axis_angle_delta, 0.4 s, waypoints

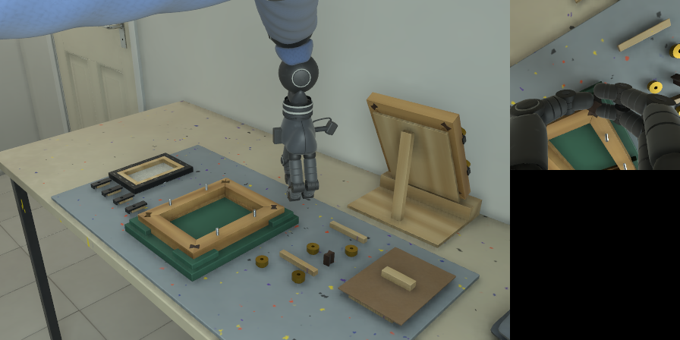R 875 -266 80, 1 0 -100, -51 -86 -1, 0, tips 0 -13 159, 15 8 159, -15 11 160. Base. Camera 153 -921 614, 61 66 -44, 73 -68 -1

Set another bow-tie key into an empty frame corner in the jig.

position: -2.3 13.7 0.5; rotation: -0.01 0.00 1.00 11.5; gripper: 0.0; thumb: 0.0 0.1 -0.1; index: 0.0 0.0 0.0; middle: 0.0 -0.3 -0.1
base: 0.0 0.0 0.0
